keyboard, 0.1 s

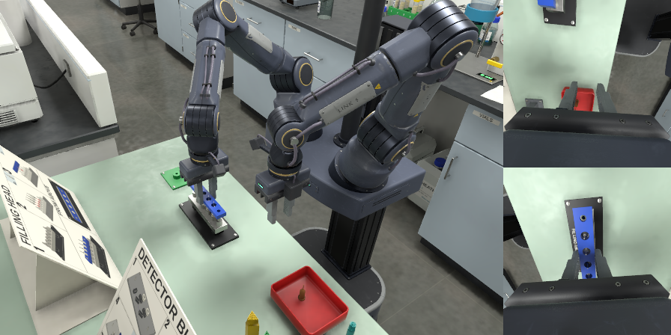R -100 687 771, 0 100 0, -83 0 -56, 25. L 77 626 649, 0 100 0, 83 0 55, 34. Base. Camera 778, 1 61 79, 100 -2 0

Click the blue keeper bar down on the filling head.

R> f6 x25
